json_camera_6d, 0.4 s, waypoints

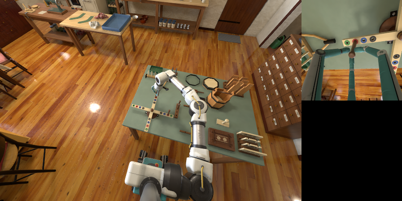R 60 -79 1138, -7 33 94, -84 49 -23, 17, tips 0 -12 199, 12 8 199, -16 9 199. Base. Camera 1909, 0 -51 -86
{"arm": {"position": [0.060, -0.079, 1.138], "rotation": [0.534, 0.811, -0.239, -0.843, 0.486, -0.232], "gripper": 0.017, "thumb": [0.000, -0.012, 0.199], "index": [0.012, 0.008, 0.199], "middle": [-0.016, 0.009, 0.199]}, "base": [0.000, 0.000, 0.000]}

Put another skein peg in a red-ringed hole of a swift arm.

{"arm": {"position": [0.110, -0.079, 1.092], "rotation": [0.483, 0.847, -0.222, -0.874, 0.452, -0.177], "gripper": 0.036, "thumb": [0.000, -0.024, 0.199], "index": [0.021, 0.012, 0.199], "middle": [-0.021, 0.013, 0.199]}, "base": [0.000, 0.000, 0.000]}
